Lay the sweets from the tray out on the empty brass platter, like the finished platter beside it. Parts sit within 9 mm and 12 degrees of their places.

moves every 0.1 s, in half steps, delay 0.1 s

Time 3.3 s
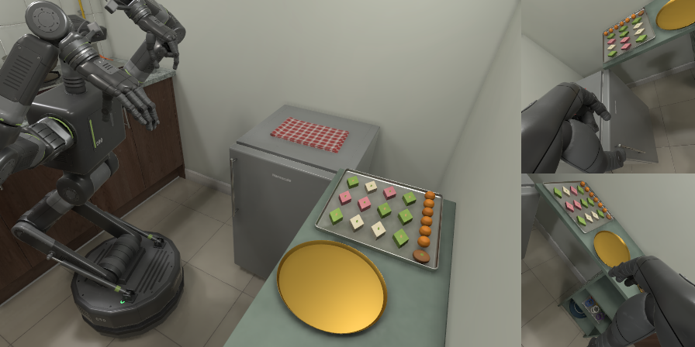C535 R422575413501600500599499484096t515488623i521606624m504606625r487607622l472604602e358584380 L422569499501600500401501516028t515483624i515424625m506456575r490460566l478461560e408558572

R502454501e506462506 L502454501e507472488
R501456503e508464507 L501454503e506472490
R502462504e509468505 L502460504e504470493
R503468502499500502500e505470503 L503468502499500502500e501468498
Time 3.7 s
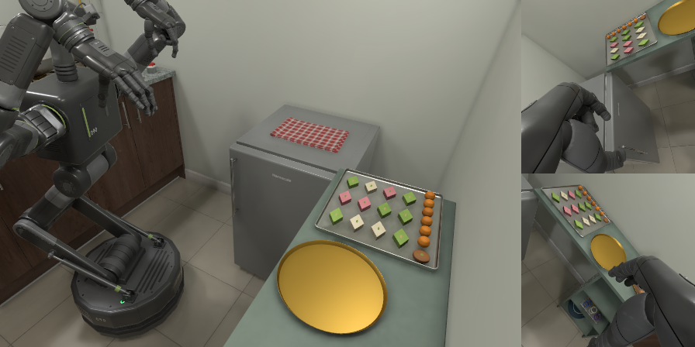C535 R423567413501600500599499484096t515488623i521606624m504606625r487607622l472604602e360577381 L423560498501600500401501516028t515483624i515424625m506456575r490460566l478461560e410552570

R503478502e506482501 L503480502e502474501
R501492503e509498501
L501500503
hold
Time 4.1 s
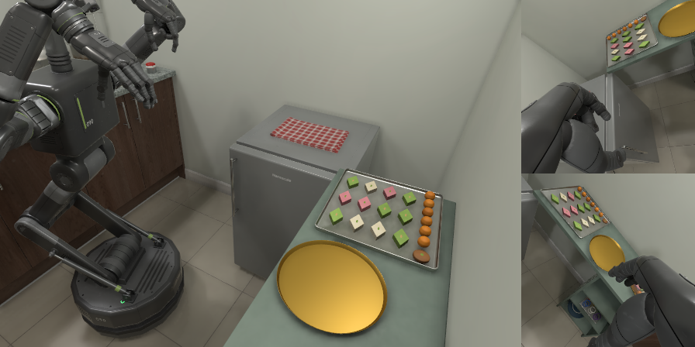C535 R423564413500600500599500484096t515488623i521606624m504606625r487607622l472604602e361573382 L423557498500600500401500516028t515483624i515424625m506456575r490460566l478461560e410547570

R499494502
hold
hold
L501498505
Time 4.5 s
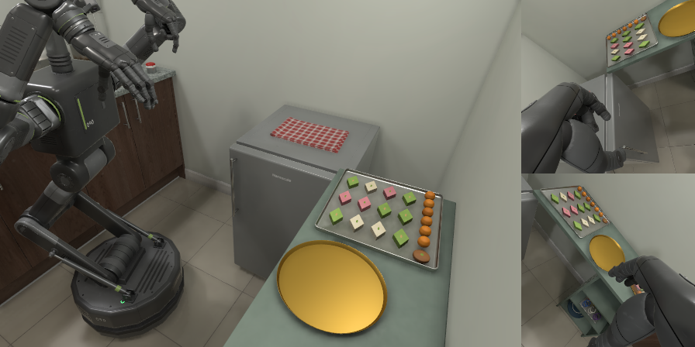C535 R424564413500600500599500484096t515488623i521606624m504606625r487607622l472604602e362573382 L424557498500600500401500516028t515483624i515424625m506456575r490460566l478461560e410547570

L514502512497500501500
L531506527494498503500
L548512541490498506500
L564520558487496506500
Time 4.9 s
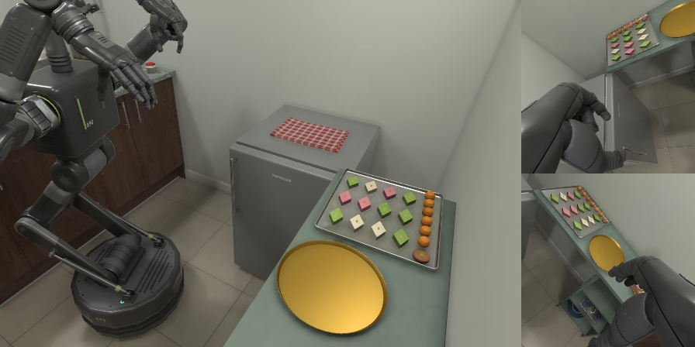C535 R423563412500600500599500484096t515488623i521606624m504606625r487607622l472604602e362573382 L428558501498600497401499515028t515483624i515424625m506456575r490460566l478461560e411549573

L576532572485494505500e527566564
L588544588484492504500
L593554602484490504500
L595566620486486504500e501590595
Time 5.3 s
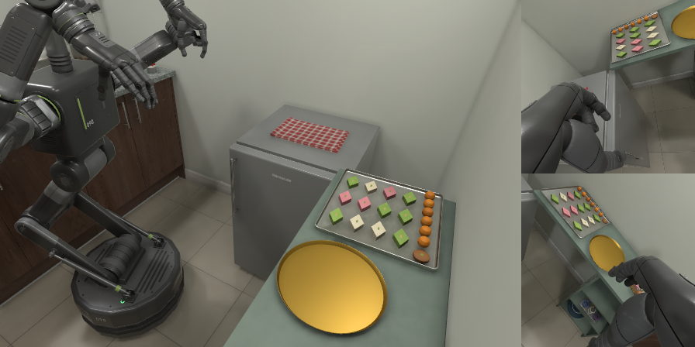C535 R424563413500600500599500484096t515488623i521606624m504606625r487607622l472604602e361573382 L444566516495599486401496511028t515483624i515424625m506456575r490460566l478461560e416562586

L589580634489482503500e491600596
L580592646493480500500e474600601
L568598657498478499500e456594600
L551600663504476498500
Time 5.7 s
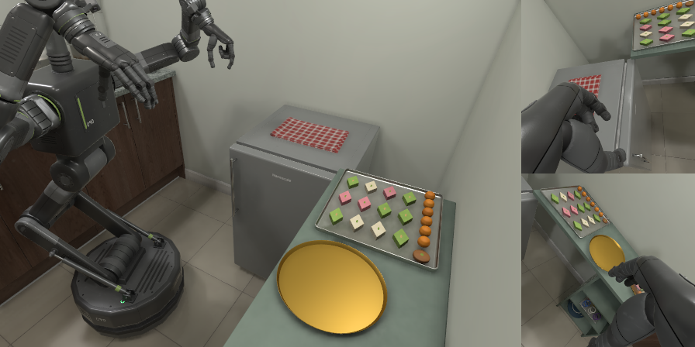C535 R424563413500600500599500484096t515488623i521606624m504606625r487607622l472604602e361573382 L462583543495598478400495499028t515483624i515424625m506456575r490460566l478461560e414581606

L533600662508476498500
L517588658513478498500e424558579
L503582650516480500500e425544565
L492570634519482499500e427534555
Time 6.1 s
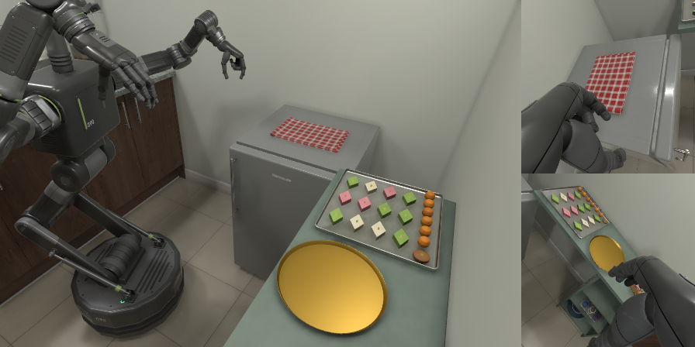C535 R424563413500600500599500484096t515488623i521606624m504606625r487607622l472604602e361573382 L469603576499599484402496483028t515483624i515424625m506456575r490460566l478461560e400596625

L484554616517486498500e429520547
L481542597516488500500
L481530577515490502500
L484518551512494500500
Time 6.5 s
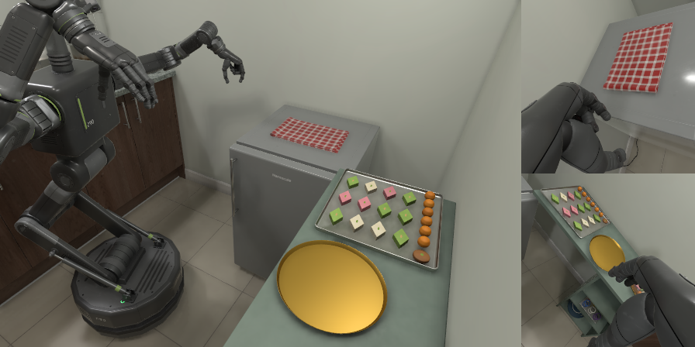C535 R423563413500600500599500484096t515488623i521606624m504606625r487607622l472604602e361574382 L466614599500600496404499473028t515483624i515424625m506456575r490460566l478461560e386601635

L490508529507496500500
L497502510
hold
L499498497
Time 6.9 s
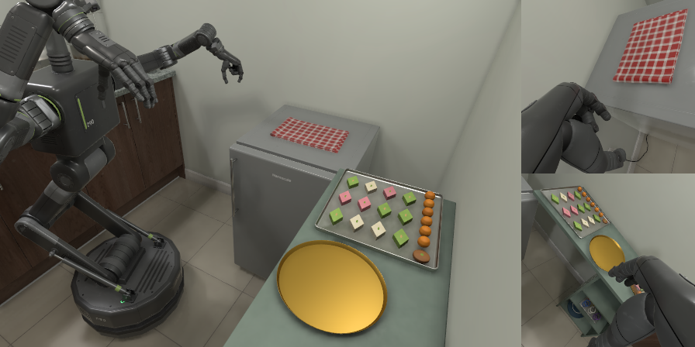C535 R423563413500600500599500484096t515488623i521606624m504606625r487607622l472604602e361573382 L465616605500600500405500470028t515483624i515424625m506456575r490460566l478461560e381601637

hold
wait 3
L500498496
hold
hold
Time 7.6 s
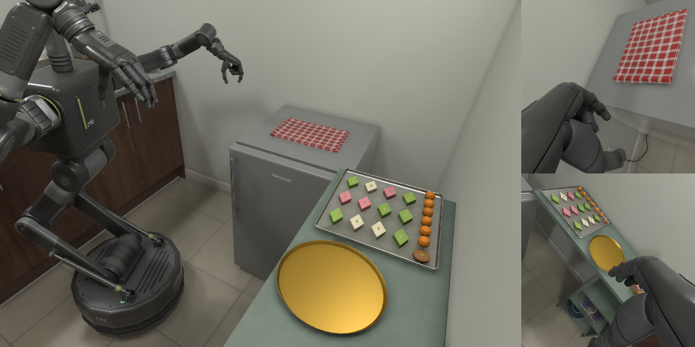C535 R423563413500600500599500484096t515488623i521606624m504606625r487607622l472604602e361573382 L465616605500600500405500470028t515483624i515424625m506456575r490460566l478461560e381601637

L498496499
hold
hold
B502500499
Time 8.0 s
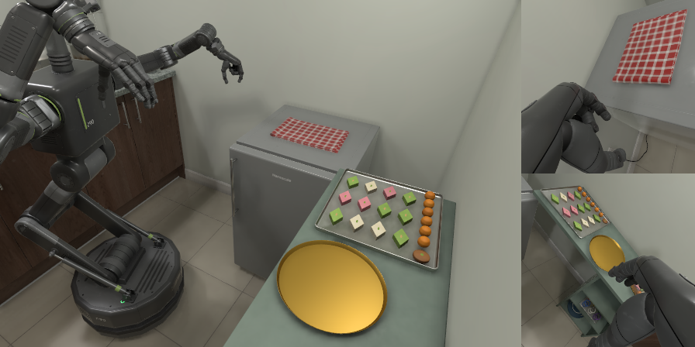C535 R424563413500600500599500484096t515488623i521606624m504606625r487607622l472604602e361573382 L465616604500600500405500470028t515483624i515424625m506456575r490460566l478461560e382601637

B507499495
B515497490
B523496486
B531495482
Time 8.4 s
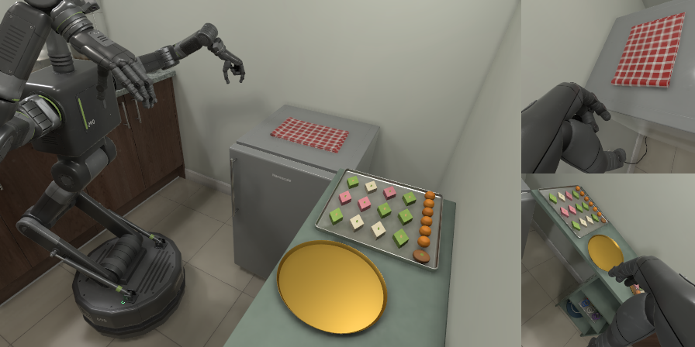C535 R424563411500600499598500483096t515488623i521606624m504606625r487607622l472604602e362573380 L468615602501600500404501472028t515483624i515424625m506456575r490460566l478461560e386601636

B538494477
B544492473
B549491469
B553490466
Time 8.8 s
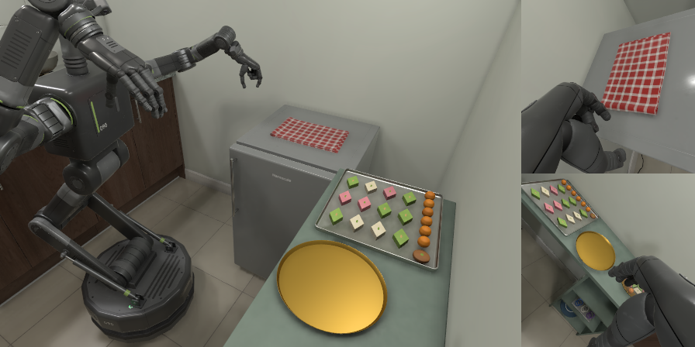C535 R433563400500600499597500476096t515488623i521606624m504606625r487607622l472604602e369573374 L489616588500600500402500478028t515483624i515424625m506456575r490460566l478461560e409601626

B558489463
B563488461
B566487459
L503500495 B566487459
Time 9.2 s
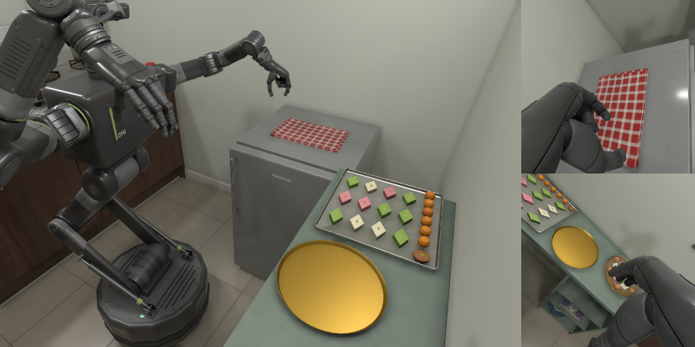C535 R443563381500600499594500466096t515488623i521606624m504606625r487607622l472604602e377573361 L520616562500600500401500489028t515483624i515424625m506456575r490460566l478461560e444601609

B567487458
B567487458
B568487457
B565487459
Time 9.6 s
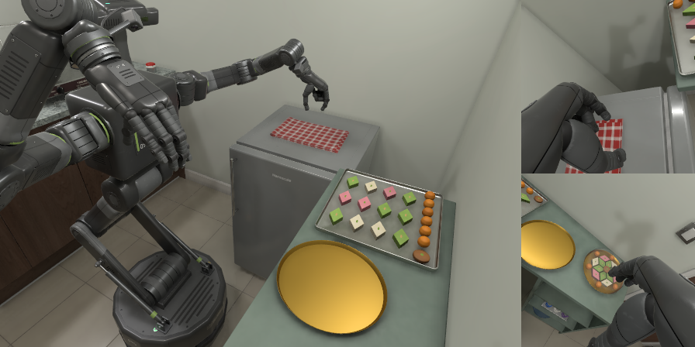C535 R454563357500600500589500454096t515488623i521606624m504606625r487607622l472604602e386573346 L552616527500600500400500501028t515483624i515424625m506456575r490460566l478461560e483601583

B563488461
B560489463
B555490465
B549490468
